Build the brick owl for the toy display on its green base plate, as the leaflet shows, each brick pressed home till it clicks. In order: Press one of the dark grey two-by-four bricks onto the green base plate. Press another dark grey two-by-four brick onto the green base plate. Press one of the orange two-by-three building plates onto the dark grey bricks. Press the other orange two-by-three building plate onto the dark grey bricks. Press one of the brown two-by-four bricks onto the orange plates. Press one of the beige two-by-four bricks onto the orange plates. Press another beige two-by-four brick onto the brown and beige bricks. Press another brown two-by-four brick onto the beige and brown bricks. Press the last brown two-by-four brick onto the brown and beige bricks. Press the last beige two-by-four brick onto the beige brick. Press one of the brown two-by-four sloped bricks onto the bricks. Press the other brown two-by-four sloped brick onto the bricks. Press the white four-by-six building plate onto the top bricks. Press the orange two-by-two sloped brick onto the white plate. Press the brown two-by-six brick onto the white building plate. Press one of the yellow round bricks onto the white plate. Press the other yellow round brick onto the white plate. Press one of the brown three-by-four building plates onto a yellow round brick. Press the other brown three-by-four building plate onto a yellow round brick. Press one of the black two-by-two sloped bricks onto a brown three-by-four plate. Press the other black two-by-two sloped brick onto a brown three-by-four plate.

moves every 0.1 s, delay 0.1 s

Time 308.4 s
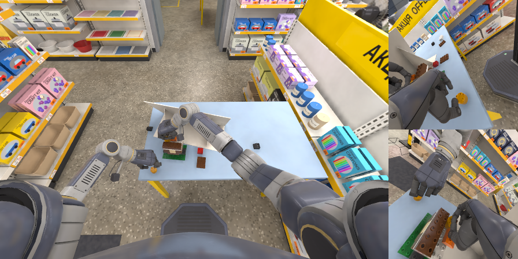C556 R467663341500600500400500505000t517540605i520550606m506543567r490540559l479540554e548619290 L447677308500600500401500488013t517473606i517433608m506456574r490459566l478461560e401617236 E500556

Rm500500497
R503509496l500501498 L501501500
R503506497500500499500m500501498r500501499 L501507500
R502503497l500501499 L500514501
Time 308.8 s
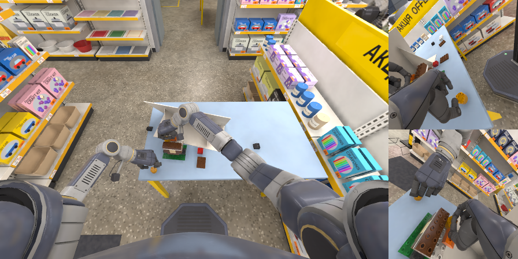C556 R467663341500600500400500505000t517540605i520550606m506544564r490541557l479540552e548619290 L447678308500600500401500488013t517473606i517433608m506456574r490459566l478461560e401617236 E500556

R502500498500500500500m500501499r500501499l500501499 L500517501
R501498498 L501517500
R501497498t501505497i500495497m500500502r500500501l500500501 L501514499500499501500
R501497499t500500499i499502499m500499507r500499504l500499503 L501510499t500496500i500504500
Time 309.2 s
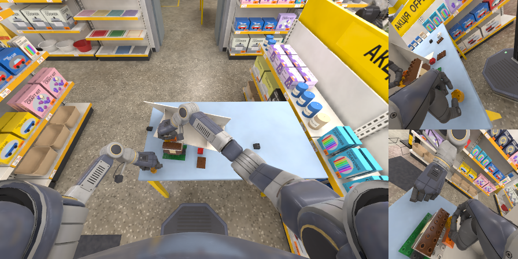C556 R467662341500600500400500505000t517540606i520550607m506545563r490542557l478541551e548619289 L447686308500600500401500488013t517473606i517433608m506456574r490459566l478461560e403619236 E500556

R501496499t501496501i499507501m500499507r500499508l501498507 L501505499t500495500i500505500
R501495499i499507501l500499504
R501493499t500497501m500500502 Li501505500
R501493499m500500502r500500502l500500502 Lt500501499i500502499l500500499
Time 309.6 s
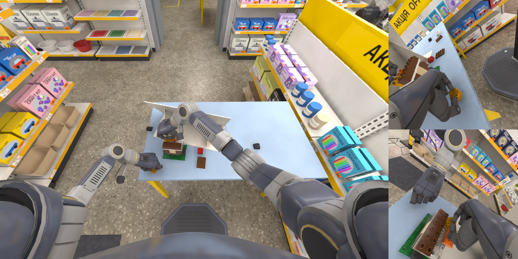C556 R467661341500600500400500505000t518537606i519557608m506544570r490541564l478539557e548619290 L447687308500600500401499487008t517469607i518437608m506456574r490459566l478461560e404619236 E500556

R501495500m500500502r500500502 Lt501497498i501505498m500500498r500500498l500500498
Rm500500502 Lt501493496i501507496m500500497r500500497l501500497
Rm500500502l501500501 Lt501494497i501505497m500500497
Rm500500502 Lt500498498i500503498m500500497r500500497l501499497
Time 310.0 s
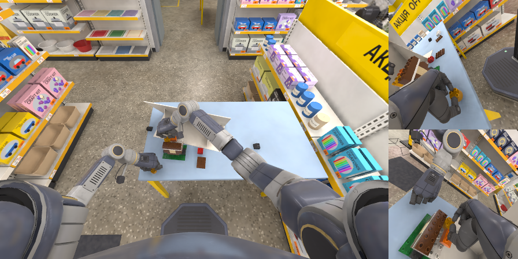C556 R467659341500600500400500505000t517536606i518558608m506543573r490541566l479539559e548618290 L447687308500600500401499487007t518469606i518438608m506456572r490459563l479461557e404619236 E500556

Rl500500501 Lm500500497r500500497
Lt500498499m500500497l500500498
Li501504498m500500497r500500497l500500498
hold
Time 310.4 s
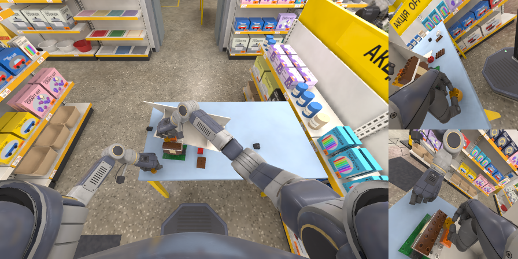C556 R467659341500600500400500505000t517536606i518558608m506543574r490541566l478539559e548618290 L447687308500600500401499487007t518469606i518438608m506456568r490460560l479460555e404619236 E500556

Lm500500497r500500497l500499498
hold
hold
R506493495501499500500 L502499499m500499498r499499499l500499499
R514487490e512504496 L502497499
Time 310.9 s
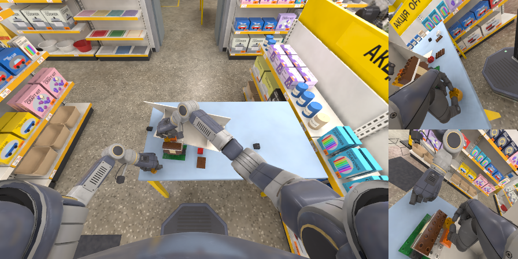C556 R467659341500600500400500504000t517536606i518558608m506543574r490541566l478539560e549619290 L447687308500600500401499487007t518469606i518438608m506456565r491460558l479459553e404619236 E500556

R528491481500497500500 L502487499
R541498473499496500500 L501474500r500498499
R546500469500495500500 L505462503500501500500
R547500468500495500500t500495500i499504500 L510454507500502500500
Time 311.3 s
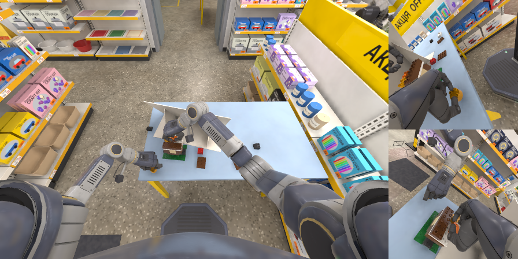C556 R481656332500600501400500500000t517536606i518558608m506543574r490541566l478539560e559626279 L448679309499600500401499487008t518469606i518438608m506455564r490458557l478459552e401617237 E500556

R548500468499495500500t500488501i499513500 L515452512500503500500e487489525
R548500470499495499500t499485500i498516500 L519453516500504500500t500497498
R550501475500495499500t499488500 L525459522500505500500t500496498i501505498l500500499
R553501480500494499500t499493500 L531468527500506500500t500495497i501506497m500500499
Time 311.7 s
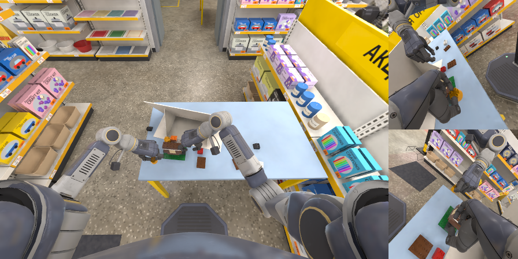C556 R501656319500600501400500493018t517524607i517572608m506543574r490541566l478539560e563633261 L455658316499600500400499493008t518469606i518437608m506455564r490457556l478459552e397613251 E500556

R555501487499494499500t500497500 L537481532500507500500t500494497i501507497
R556500494499495500500 L540494535500508500500t500493496i501508496
R557500501499495500500 L540503534500508500500e520489553
R557500505499495499500 L536507530501507499500t501491496i502510496e522490545
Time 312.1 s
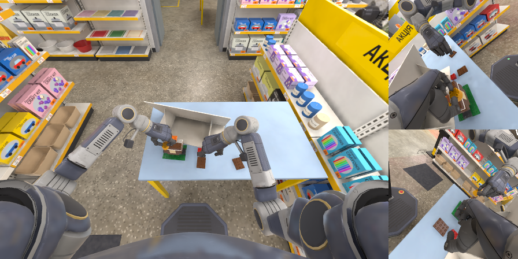C556 R522656315499600501401499486024t517519607i516575608m506543574r490541566l478539560e563634254 L469651328499600499400499502008t518469606i518437608m506455563r490457556l478459551e400610271 E500556

R557501505500495499500 L528508524502506499500r500500499
R556503505500494499500e519495511 L519507517501504500500
R551512505500495499500e520494509 L510504507501502500500
R545524504500496500500 Lt500492496
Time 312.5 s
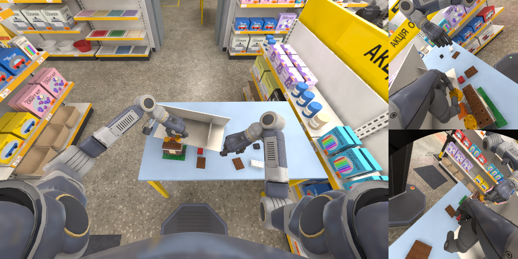C556 R550657318499600501403500477024t517519607i516575608m506543574r490541566l478539560e571632257 L482655340499600499401499512008t518469607i518438608m506455563r490457556l478459551e409606287 E500556

R529537502 L499500499t500495498i501506497
R513544501500499499500 Lt500497498
R503540499
R501530499 Lt500496498i501505498m500500501r500500501
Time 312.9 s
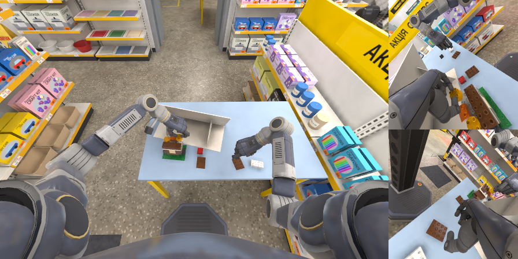C556 R560672319499600500403499474025t517519607i516575608m506543574r490541566l478539560e572632257 L482655340499600500401499512008t518469607i518438608m506455563r490457556l478459551e409606287 E500556

R500516499
hold
hold
hold
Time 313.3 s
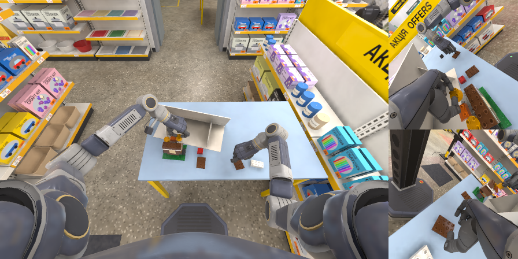C556 R561680319499600501403500474025t517519607i516575608m506543574r490541566l478539560e571632256 L482655340500600500401500512008t518469607i518438608m506455564r490457557l478459551e409606287 E500556

hold
hold
L499500499
R499499500
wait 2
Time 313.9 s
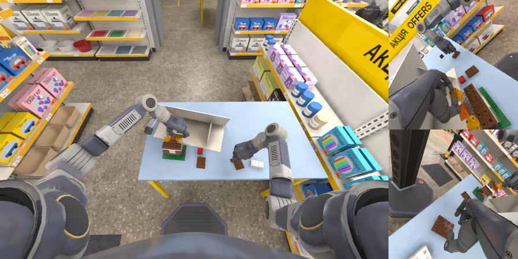C556 R560680319499600501403500474025t517519607i516575608m506543574r490541566l478539560e571632256 L482655340500600500401500512008t518469607i518438608m506455564r490457557l478459551e409606286 E500556

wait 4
L499503500
L499507500500500499500
L500511499
L500512498
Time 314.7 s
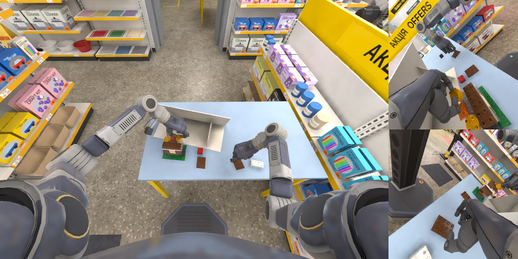C556 R560680319499600501403500474025t517519607i516575608m506543574r490541566l478539560e571632256 L482657340500600500401500512008t518469607i518438608m506455564r490457557l478459551e410607286 E500556

L499510497
L498508497
L498505498
L499503498
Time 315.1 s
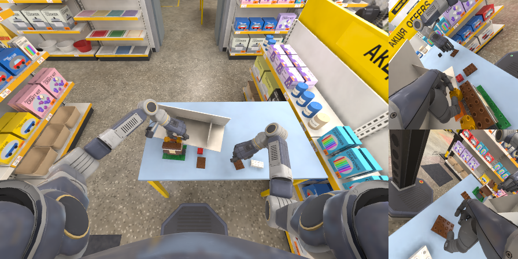C556 R560680319499600501403500474025t517519607i516575608m506543574r490541566l478539560e571632256 L481662340501600500401501512008t518469607i518438608m506455564r490457557l478459551e410609284 E500556

hold
hold
Li501507497
L499501500t499495497i501508496m500500499
L499503500t500494497r500500499
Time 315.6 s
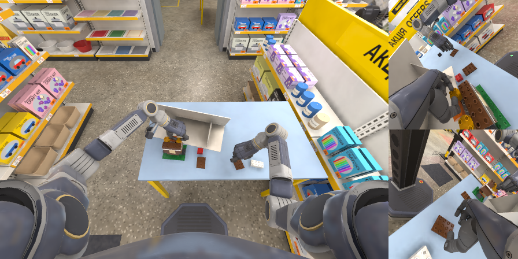C556 R560680319499600501403500474025t517519607i516575608m506543574r490541566l478539560e571632256 L481662340501600500401501512008t518469607i518438608m506455564r490457557l478459551e410609284 E500556

L499505499t500493497i502509495
L499507499t500492497i502510495
L499509499499500501500i502511495
L499510499
